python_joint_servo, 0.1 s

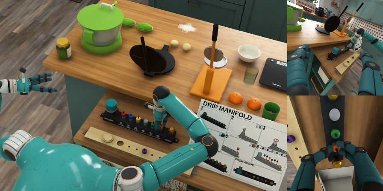R joints 112 69 -66 106 -88 93 -117, 533 -182 871, 11 0 -99, 99 1 11, 8, tips 0 -13 144, 12 10 145, -12 15 146. L joints 33 49 59 133 -72 80 -81, 407 301 1054, 65 -75 -14, -68 -65 33, 126, tips 0 75 145, 12 -74 147, -12 -74 147. Torso joints 334. Base. Camera -696 -577 2365, 66 26 -71, 40 -92 3
right.servo_j([1.962, 1.205, -1.145, 1.855, -1.531, 1.631, -2.042])
right.gripper.move(0.008)
right.move_thumb(0.000, -0.013, 0.144)
right.move_index(0.012, 0.010, 0.145)
right.move_middle(-0.012, 0.015, 0.146)
left.servo_j([0.583, 0.848, 1.030, 2.324, -1.249, 1.398, -1.415])
left.gripper.move(0.126)
left.move_thumb(0.000, 0.075, 0.145)
left.move_index(0.012, -0.074, 0.147)
left.move_middle(-0.012, -0.074, 0.147)
torso.move(0.334)
base.move(0.000, 0.000, 0.000)

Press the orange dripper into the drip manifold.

right.servo_j([1.960, 1.205, -1.144, 1.854, -1.533, 1.630, -2.043])
right.gripper.move(0.009)
right.move_thumb(0.000, -0.015, 0.144)
right.move_index(0.012, 0.012, 0.146)
right.move_middle(-0.012, 0.016, 0.146)
left.servo_j([0.583, 0.847, 1.029, 2.324, -1.250, 1.398, -1.416])
